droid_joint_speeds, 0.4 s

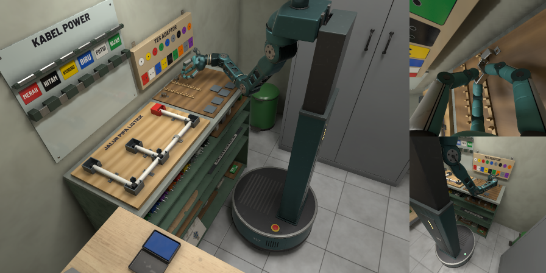R joints 31 28 76 90 -60 102, 668 -113 922, 72 43 -55, -47 -27 -84, 19, tips 0 -7 151, 20 12 152, -20 12 152. Torso joints 613. Base. Camera -241 1107 1823, 40 -61 -68, -86 -50 -6

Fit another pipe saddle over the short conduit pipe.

[0.04, 0.05, 0.27, -0.47, -0.21, 0.44, 0.97, 0.000, 0.000, 0.000, 0.000, 0.000, 0.000, 0.000, 0.000, 0.000, 0.000, 0.000, 0.000, 0.000]
